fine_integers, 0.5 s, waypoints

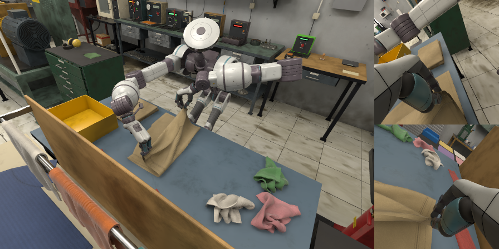R 912 179 99, 1 3 -100, 19 98 3, 0, tips 23 51 151, 31 69 154, 6 65 152. L 496 118 146, -1 -2 -100, -17 98 -2, 0, tips 22 -52 151, 28 -70 154, 6 -67 152. Base. Camera 1371 751 825, -65 -45 -61, -60 80 5
91197,17878,9871,2915,31208,478,0,2347,5118,15144,3073,6934,15444,614,6495,15163,49607,11823,14558,2742,-31216,253,0,2184,-5217,15057,2835,-7047,15353,593,-6717,15217,0,0,0

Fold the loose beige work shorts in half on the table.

91198,14976,7132,2913,31219,475,0,2460,7445,14122,2926,5102,14697,642,6186,15077,49681,6521,9586,2747,-31263,347,0,2500,-7271,14155,2870,-5334,14653,624,-6269,14987,0,10,-1
